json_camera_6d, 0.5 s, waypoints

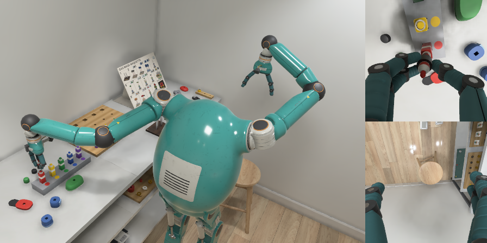R 379 -169 1538, -10 83 55, -85 -36 39, 126, tips 0 -75 146, 12 74 147, -12 74 147. L -646 195 1378, -11 81 58, 71 47 -52, 14, tips 0 16 145, 12 -16 146, -12 -15 146. Base. Camera 1896, 9 -83 -55
{"right": {"position": [0.379, -0.169, 1.538], "rotation": [-0.523, 0.426, -0.739, -0.847, -0.357, 0.394], "gripper": 0.126, "thumb": [0.000, -0.075, 0.146], "index": [0.012, 0.074, 0.147], "middle": [-0.012, 0.074, 0.147]}, "left": {"position": [-0.646, 0.195, 1.378], "rotation": [0.694, -0.351, 0.628, 0.711, 0.469, -0.524], "gripper": 0.014, "thumb": [0.000, 0.016, 0.145], "index": [0.012, -0.016, 0.146], "middle": [-0.012, -0.015, 0.146]}, "base": [0.000, 0.000, 0.000]}

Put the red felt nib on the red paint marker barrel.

{"right": {"position": [0.379, -0.169, 1.539], "rotation": [-0.523, 0.425, -0.739, -0.847, -0.357, 0.394], "gripper": 0.126, "thumb": [0.000, -0.075, 0.146], "index": [0.012, 0.074, 0.147], "middle": [-0.012, 0.074, 0.147]}, "left": {"position": [-0.648, 0.207, 1.382], "rotation": [0.695, -0.360, 0.623, 0.709, 0.486, -0.510], "gripper": 0.000, "thumb": [0.000, 0.004, 0.140], "index": [0.012, -0.007, 0.143], "middle": [-0.012, -0.005, 0.142]}, "base": [0.000, 0.000, 0.000]}
